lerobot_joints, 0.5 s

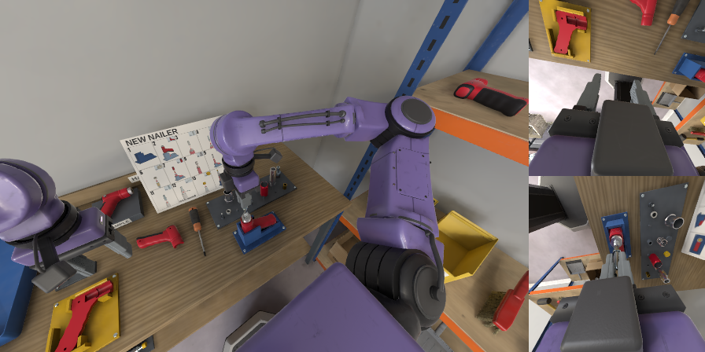R joints 127 53 72 124 -30 -108 14, 385 -163 227, 0 0 -100, 100 -5 0, 10. L joints 142 43 59 119 -25 -98 90, 399 142 252, 2 1 -100, -6 -100 -1, 56. Torso joints 704. Base. Head -34 46. Camera 117 -46 621, 57 -39 -72, -57 -82 0
{"right_j1.pos": 127.1, "right_j2.pos": 53.2, "right_j3.pos": 72.4, "right_j4.pos": 124.2, "right_j5.pos": -30.5, "right_j6.pos": -107.8, "right_j7.pos": 14.3, "right_grip.pos": 10, "left_j1.pos": 142.3, "left_j2.pos": 43.3, "left_j3.pos": 59.5, "left_j4.pos": 119.0, "left_j5.pos": -25.3, "left_j6.pos": -98.4, "left_j7.pos": 89.9, "left_grip.pos": 59, "t1.pos": 703.8, "forward.pos": 0.0, "left.pos": 0.0, "turn_left.pos": 0.0, "pan.pos": -34.4, "tilt.pos": 46.0}

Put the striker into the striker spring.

{"right_j1.pos": 125.6, "right_j2.pos": 53.4, "right_j3.pos": 71.6, "right_j4.pos": 125.3, "right_j5.pos": -33.4, "right_j6.pos": -105.8, "right_j7.pos": 14.0, "right_grip.pos": 0, "left_j1.pos": 142.3, "left_j2.pos": 43.3, "left_j3.pos": 59.5, "left_j4.pos": 119.0, "left_j5.pos": -25.3, "left_j6.pos": -98.4, "left_j7.pos": 89.9, "left_grip.pos": 59, "t1.pos": 703.8, "forward.pos": 0.0, "left.pos": 0.0, "turn_left.pos": 0.0, "pan.pos": -34.3, "tilt.pos": 45.9}
